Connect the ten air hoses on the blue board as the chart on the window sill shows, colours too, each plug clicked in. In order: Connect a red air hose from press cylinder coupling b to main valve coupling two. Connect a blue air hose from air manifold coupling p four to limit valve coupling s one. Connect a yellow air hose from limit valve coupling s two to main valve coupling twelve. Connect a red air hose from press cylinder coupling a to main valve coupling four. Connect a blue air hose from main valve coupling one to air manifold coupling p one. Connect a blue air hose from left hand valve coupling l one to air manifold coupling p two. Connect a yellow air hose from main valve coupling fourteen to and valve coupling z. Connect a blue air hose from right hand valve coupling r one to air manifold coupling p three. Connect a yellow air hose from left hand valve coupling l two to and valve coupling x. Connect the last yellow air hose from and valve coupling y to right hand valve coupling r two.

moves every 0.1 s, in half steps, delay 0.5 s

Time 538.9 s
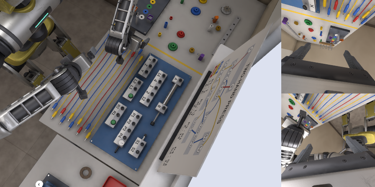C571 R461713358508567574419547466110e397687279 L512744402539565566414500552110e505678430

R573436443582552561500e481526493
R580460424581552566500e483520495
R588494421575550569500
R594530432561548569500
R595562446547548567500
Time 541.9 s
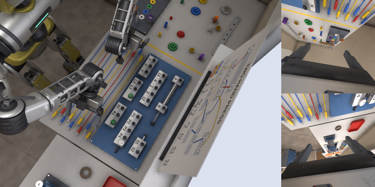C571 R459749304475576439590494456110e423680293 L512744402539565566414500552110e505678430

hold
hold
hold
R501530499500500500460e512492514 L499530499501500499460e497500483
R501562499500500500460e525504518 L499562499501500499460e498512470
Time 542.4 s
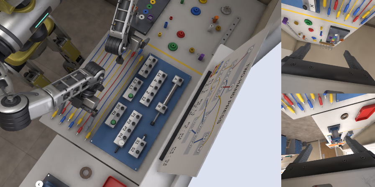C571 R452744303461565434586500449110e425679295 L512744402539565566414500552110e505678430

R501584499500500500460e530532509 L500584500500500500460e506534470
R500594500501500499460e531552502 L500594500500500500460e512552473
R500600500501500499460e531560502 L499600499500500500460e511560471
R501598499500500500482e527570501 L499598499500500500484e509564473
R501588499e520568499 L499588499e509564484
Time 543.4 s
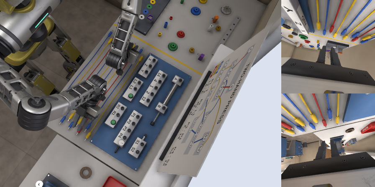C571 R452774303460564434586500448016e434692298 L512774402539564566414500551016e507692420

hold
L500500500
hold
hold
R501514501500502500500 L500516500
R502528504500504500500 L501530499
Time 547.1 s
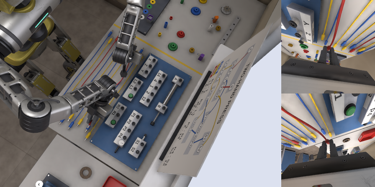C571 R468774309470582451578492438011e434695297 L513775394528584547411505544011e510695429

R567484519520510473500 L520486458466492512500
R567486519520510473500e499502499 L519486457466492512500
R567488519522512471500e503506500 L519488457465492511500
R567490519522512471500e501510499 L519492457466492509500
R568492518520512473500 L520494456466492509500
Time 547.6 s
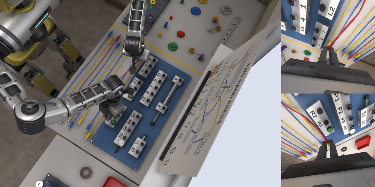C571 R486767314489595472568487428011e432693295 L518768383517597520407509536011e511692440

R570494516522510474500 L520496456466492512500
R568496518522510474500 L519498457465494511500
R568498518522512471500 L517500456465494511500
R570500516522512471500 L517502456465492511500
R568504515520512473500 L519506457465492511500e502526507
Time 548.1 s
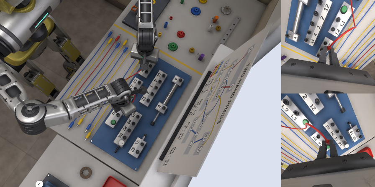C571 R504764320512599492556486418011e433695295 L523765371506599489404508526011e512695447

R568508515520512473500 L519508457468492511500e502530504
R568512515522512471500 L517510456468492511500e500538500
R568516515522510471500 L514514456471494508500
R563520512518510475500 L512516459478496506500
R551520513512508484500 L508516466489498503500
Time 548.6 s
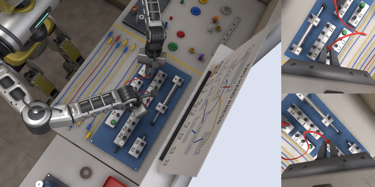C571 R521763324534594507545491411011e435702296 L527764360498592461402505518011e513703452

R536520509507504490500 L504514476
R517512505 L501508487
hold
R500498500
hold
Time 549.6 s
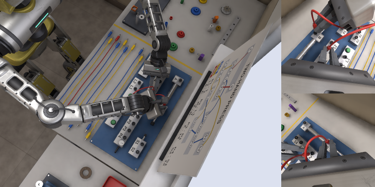C571 R544769329561576521532500405011e441716303 L532770345493577436401500511011e513714448

R506514497 L501508499
R501510501 L501508499
R499514501 L500512500
R500518500e502504504 L500520500
R500516500e504504504 L500530503501500501500
R500516500e502504504 L499540504506500503500
L497554506511500503500
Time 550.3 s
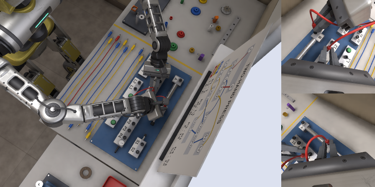C571 R545771328561577521532500405011e442718305 L533771345493577436401500511011e513715447

R499514499 L496562507514500502500
R499524499500500506500 L496562510
R497536497499500510500 L496550510
R497548497499500513500 L497530506507500501500
R496560496498500514500 L497510503504500501500
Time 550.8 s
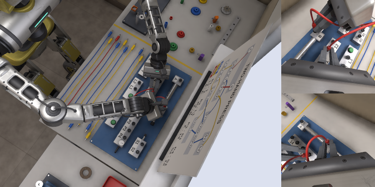C571 R545774329562576520532499405011e442719305 L533774345493576436401500511011e512717446

R493554496 L499500501501502501500
R493550496 L499494501
R494528497499500507500 L499492501
R496508499500500503500
R496498499499500501500
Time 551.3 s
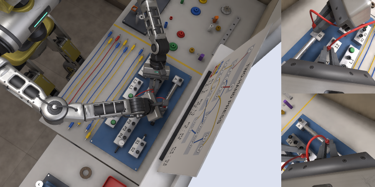C571 R546776329561577521532500405011e443720307 L533776345494576436401501510011e512718446

R499492499500500500500
R499490499
hold
hold
R499490499500500500510 L499492501500500500510
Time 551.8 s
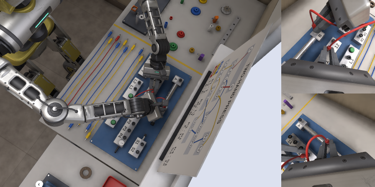C571 R546776329561576521532500405011e442720306 L533776345493577436401500511011e512718447

R499490499500500500508 L499492501500500500508
hold
hold
R490496496 L502498507
R473484491e478478468 L502488521e502484521
R457474484497500503500 L504478537504500498500
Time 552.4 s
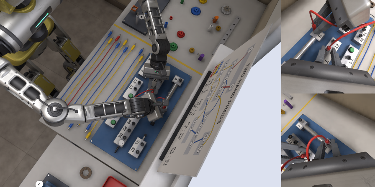C571 R546775329561577521533500405020e442720306 L533775345493577436401500511021e512718446

R443464482493496510500 L504470548513502495500
R436462481486492517500 L504470551520504494500
R439466480479490525500 L504472548528506491500
R442470483478488529500 L503474547534508491500
R443472485478486529500 L503474544534508491500
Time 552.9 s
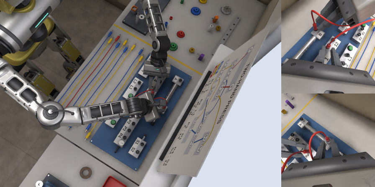C571 R542773327561577521532500405019e440718302 L533773348493577437401500511019e513716449

R440476485478486529500 L500476544534508488500
R439480486478488529500e497458503 L498478545535508489500
R437484488478488529500 L497480547534508491500
R439488489477488528500 L494482547534508491500e495462490
R437494490477488528500 L489484547534506488500
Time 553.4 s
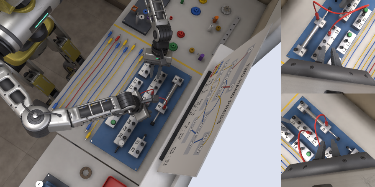C571 R527764323546588513540493408019e433706295 L534766360496589454401504516019e513706453

R435496491478488529500 L486488547534506488500
R435500491478488529500 L482494549534508491500
R436504489478488529500 L480500547534508491500
R435508488478488529500 L479504546535508489500
R435510488477488528500 L477510544535506489500
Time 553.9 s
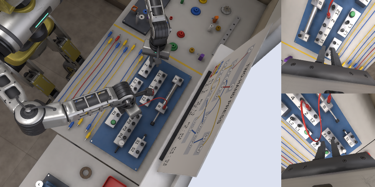C571 R510759319521598497553487416019e432696295 L533760373504599483403508525019e512696451

R437514488477488528500e509490511 L477514544532506489500
R439518486478488529500e509492511 L477520544532508489500
R439522486478488529500e510500510 L481526543534508491500
R439526483478488529500e512508508 L483532539535506489500
R443532482478488529500e514510511 L485536536535506489500
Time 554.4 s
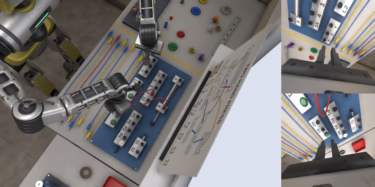C571 R490760316494597476567486427019e432691296 L528759387516597518407509535019e511690448

R446536482477488528500 L487540534534508491500
R449542482477488528500 L489546529534508491500e497522445
R454548484480488527500 L492548523532508489500
R466550487484490523500 L496546516528506491500
R480548492486494515500 L497542509518504492500
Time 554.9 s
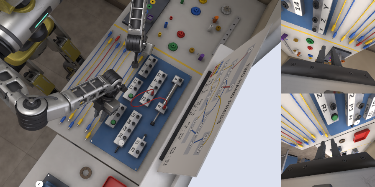C571 R474765311473585454578491438019e434690298 L522766398527585545410506543019e511690441

R489536497493496507500 L499530504508502497500
R496518499 L499514501
R500504500500500500500 L500502500500500500500
R501500501
L500500500
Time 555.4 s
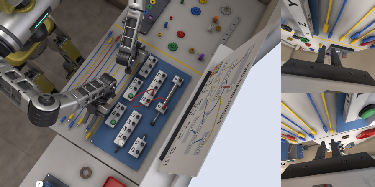C571 R462778307461567436585499448019e440698302 L520778405538566565413501550019e510697427

hold
hold
hold
R500516500 L501516499
R501532499500498500500 L501530499
R501534499 L501530499
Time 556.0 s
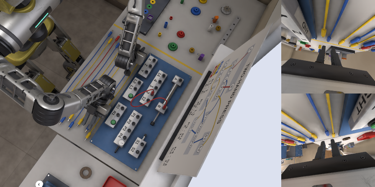C571 R461781307461564434586500448019e441702304 L520781405539564566414500551019e510701424

R500528500 L501520499
R500518500 L500510500
R500508500 L499504501
R500502500 L497500503
L494500503
L494500503
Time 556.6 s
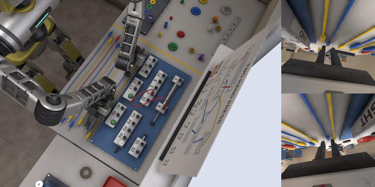C571 R461786307461564434586500449019e442705304 L520785405539564566414500550019e510704423

L496500502
hold
hold
L500504500
L500508500
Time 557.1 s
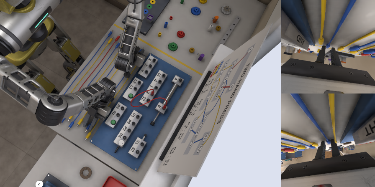C571 R461789307461564434586500449019e443707305 L520787405539564566414500550019e510705423

L501510499
L503508500
hold
L500502500
hold
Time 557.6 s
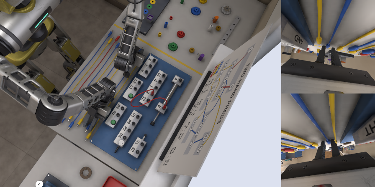C571 R461789307461564434586500449019e443707305 L519787405539564566414500550019e510705423

hold
R500502500500500500481 L500500500500498500481
hold
L500500500500500500500
hold
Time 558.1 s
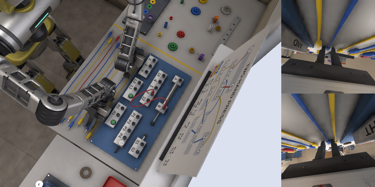C571 R461789307461564434586500449019e443707305 L520789405539564566414500550019e510706423

R503500500 L500498497
R503488500501500499500e499488499 L497482492
R506474500503502497500e496472496 L492466479497498500500
R510462495511504491500 L488458461487492499500
R515458490519506482500 L483456445477486498500
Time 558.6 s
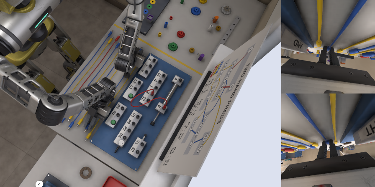C571 R461789307461564434586500449011e443707305 L520789405538564566413500550011e510707423

R521456484525508477500 L481458435470484497500e496470496
R524460481526508475500 L480464431467482497500e496474496
R528464477526508475500 L481468430466482498500e496482493
R530468474526508475500 L480472428466482498500e496486493
R533472474526508475500 L480476428466482498500e494488489
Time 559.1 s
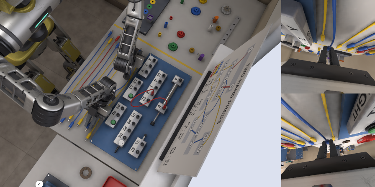C571 R463783306463570439585499448011e441702303 L518782399536568563412504546011e509703422

R535476472528508474500 L481478427467482497500
R535478472528508474500 L481480427467480497500
R536480471526508475500 L481482427466480498500
R539482473525508474500 L481482427466482498500
R540486475528508474500 L484484427467482497500
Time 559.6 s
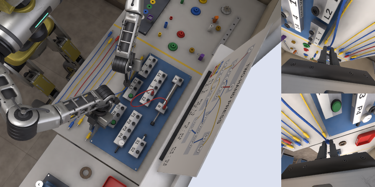C571 R470773300478589461580493440011e427693291 L512772380529584545405517527011e508697421

R542488476528508474500 L482486426467482497500e491492483
R543490478526508475500 L482486426466482498500
R542492482526508475500 L484486427465482497500
R543494483528510474500 L485490425467482497500
R546496486528510474500e491520495 L485492425467482497500
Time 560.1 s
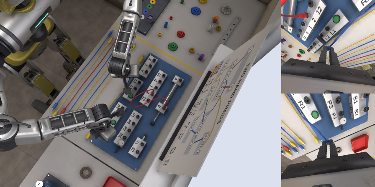C571 R480767293499599486573491432011e414694283 L507767360525594522403524503011e506695417

R548498487528508474500 L487492424466482498500
R546498492525508474500 L488494425465482497500
R545502493525508474500 L488496423466482495500
R548504496528508474500 L491500422467482497500e482510469
R549506497526508475500 L495502424466482498500e482512469
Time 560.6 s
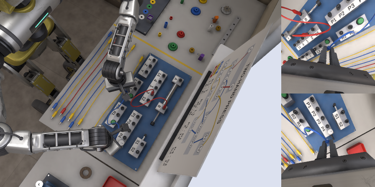C571 R492765288523597511565493424011e409700280 L502763340525597497405524478011e504695412

R548508501519506482500 L498506424466482498500e481518468
R547508503511504488500 L501512424466482495500
R545512507505502494500 L506518426466482495500
R544514509 L512524432469484498500
R537516510 L517526444477488498500
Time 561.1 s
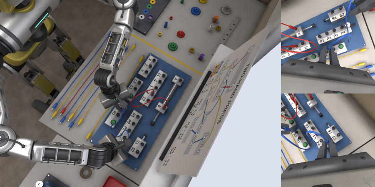C571 R505765286546583531558498418011e409709279 L499762319531591472412516456011e500698404

R527514509 L516526460486494498500
R514510505 L509516479
hold
hold
hold
